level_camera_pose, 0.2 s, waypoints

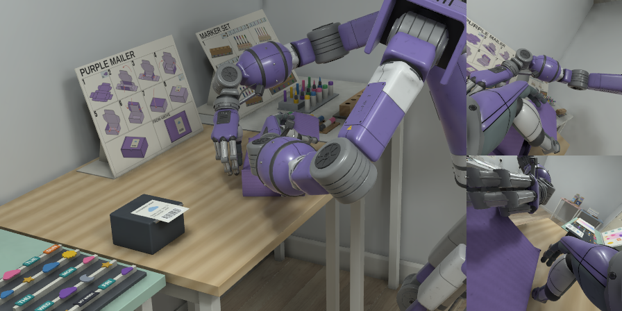R -29 706 1782, 12 99 -8, -23 -5 -97, 54, tips 15 12 124, 24 82 125, 7 81 125, -10 40 66. L 129 611 1749, 74 29 61, 54 28 -79, 78, tips 15 0 125, 24 -93 126, 6 -94 126, -11 -40 66. Base. Camera 1548, -2 36 93, 100 5 0
R493677696512599492477495403054t500500500i500500500m500500500r500500500 L532653687574529561554528421078t500500500i500500500m500500500r500500500 B500500500

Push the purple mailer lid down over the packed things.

Ri500501500 L533653687574529561555528421078t499500500r501499500
